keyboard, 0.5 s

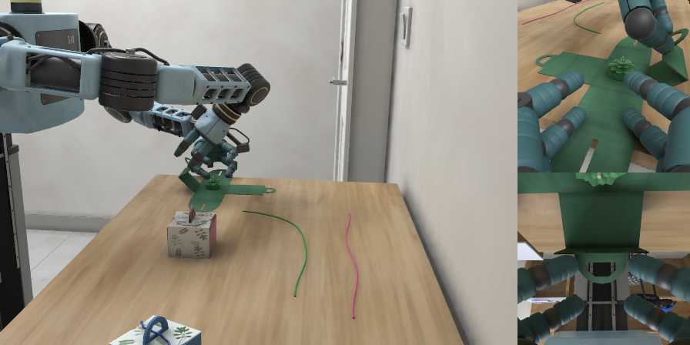R -162 326 1228, -65 76 5, -9 0 -100, 34, tips 19 -25 110, 19 25 110, -19 24 110, -19 -24 110. L -91 360 1305, 24 21 -95, -97 0 -25, 32, tips 19 24 131, 19 -24 131, -19 -24 131, -19 25 131. Base. Camera 1237, 0 27 96, 100 -1 0

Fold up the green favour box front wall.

R> r10 L> x1
